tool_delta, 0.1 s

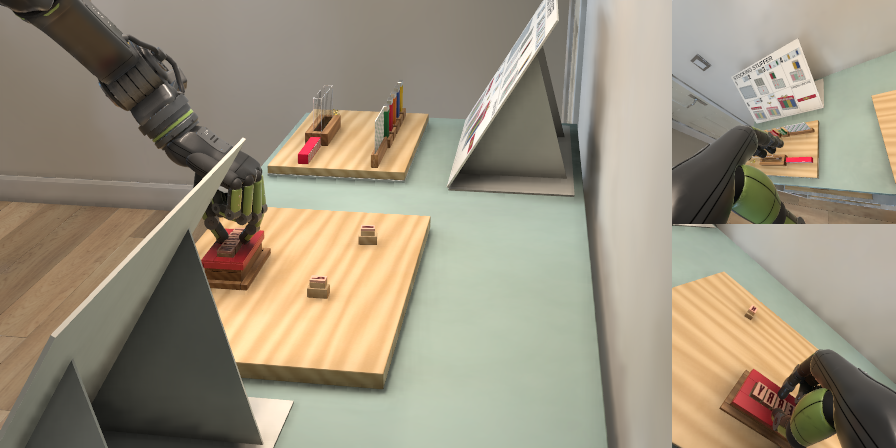R -125 465 1267, 2 100 0, 99 -2 -16, 3, tips 14 34 122, 16 61 123, 7 44 71, -9 40 63, -21 39 57. L -182 217 1638, 0 100 0, -93 0 -36, 96, tips 15 12 123, 21 -106 124, 4 -106 125, -13 -107 122, -28 -104 102. Base. Camera 530, 0 34 94, 100 0 0

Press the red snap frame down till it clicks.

R499501487501500500520t501480503i499519502m500500502r500500501l500500502 L503497501500500500500 B500500500
